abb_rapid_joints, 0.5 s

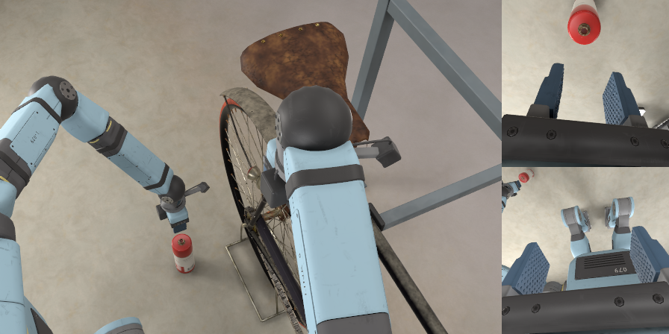R joints 125 9 -83 75 -58 109 -106, 511 23 1146, 0 0 -100, 0 -100 0, 94. L joints 65 58 -123 83 78 -36 35, 456 517 328, -1 0 -100, 0 -100 0, 47. Torso joints 21. Camera 299 -262 1751, 25 50 -83, 91 -42 3
T_ROB_R: MoveAbsJ [125.2,9.2,-83.3,75.4,-57.8,108.9,-106.2], vmax, fine, tool0;
T_ROB_R: g_MoveTo 94.0;
T_ROB_L: MoveAbsJ [65.5,58.3,-123.2,83.2,78.3,-35.7,34.8], vmax, fine, tool0;
T_ROB_L: g_MoveTo 47.0;
Set_torso [21.1];

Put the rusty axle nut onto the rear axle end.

T_ROB_L: MoveAbsJ [54.8,49.7,-121.1,67.4,85.7,-28.4,27.1], vmax, fine, tool0;
